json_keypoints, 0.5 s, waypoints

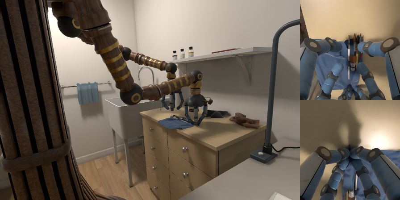R 686 -126 167, 0 0 -100, -70 71 0, 11, tips 0 -14 179, 13 0 180, 1 17 180, -15 -2 181. L 673 83 227, 0 -1 -100, 71 70 -1, 51, tips 0 36 179, 36 0 179, 0 -35 179, -36 0 179. Base. Camera 0 -781 494, 48 86 -18, 86 -50 -7
{"right": {"points": [685.6, -126.7, 287.0, 696.8, -137.4, 166.9, 674.7, -115.1, 167.0], "thumb": [0.0, -14.2, 179.0], "index": [12.8, -0.2, 179.7], "middle": [1.2, 16.8, 179.7], "ring": [-14.7, -2.2, 180.5]}, "left": {"points": [673.3, 83.9, 347.2, 698.3, 108.4, 227.0, 647.5, 58.1, 227.5], "thumb": [0.0, 35.5, 178.8], "index": [35.6, -0.2, 179.1], "middle": [0.0, -35.5, 179.1], "ring": [-35.8, 0.1, 179.0]}, "base": [0.0, 0.0, 0.000]}

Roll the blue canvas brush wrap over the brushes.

{"right": {"points": [682.6, -124.9, 285.5, 690.7, -131.6, 165.5, 676.7, -117.3, 165.4], "thumb": [0.0, -9.4, 176.6], "index": [5.7, 0.2, 175.1], "middle": [0.2, 6.5, 175.3], "ring": [-1.7, -0.2, 175.2]}, "left": {"points": [672.7, 83.2, 347.2, 698.4, 108.5, 227.3, 647.5, 58.2, 227.1], "thumb": [0.0, 36.2, 179.4], "index": [35.7, -0.2, 179.0], "middle": [0.0, -35.5, 179.4], "ring": [-36.2, 0.1, 179.3]}, "base": [0.6, -0.1, 0.000]}
